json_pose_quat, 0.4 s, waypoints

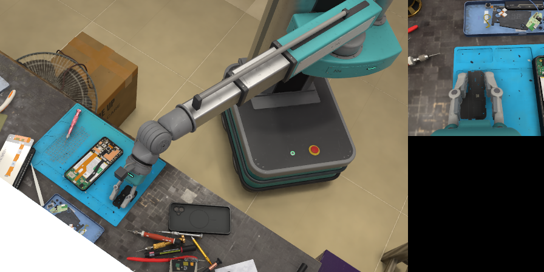R 500 -804 15, 52 -52 -68, -71 -71 0, 24. Camera 982 -867 1227, -45 23 -86, 21 97 15
{"arm": {"position": [0.500, -0.804, 0.015], "rotation": [0.155, 0.845, -0.350, 0.372], "gripper": 0.024}}

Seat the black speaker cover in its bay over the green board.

{"arm": {"position": [0.500, -0.804, 0.031], "rotation": [0.153, 0.847, -0.351, 0.369], "gripper": 0.015}}
